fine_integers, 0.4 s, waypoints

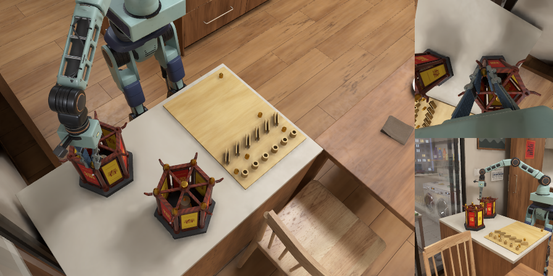R 466 -507 229, 5 -6 -100, -76 -65 0, 17. Base. Camera 1043 -599 1190, -37 37 -85, 66 75 4
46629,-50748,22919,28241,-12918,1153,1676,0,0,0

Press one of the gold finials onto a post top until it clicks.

46499,-50578,20908,28328,-12900,1035,878,1,-20,0
